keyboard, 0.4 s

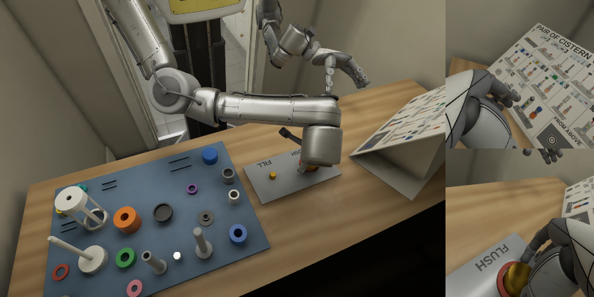R 239 578 392, -9 99 9, 75 1 66, 33, tips 14 17 125, 17 84 127, 7 48 68, -11 46 60. L 376 467 603, 23 46 -86, -97 0 -26, 104, tips 9 10 133, 25 -112 135, 6 -113 135, -11 -113 131. Base. Camera 600, -3 79 61, 100 3 0

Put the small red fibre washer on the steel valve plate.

R> a1 r20 s1 z2 thumb 0 -1 1
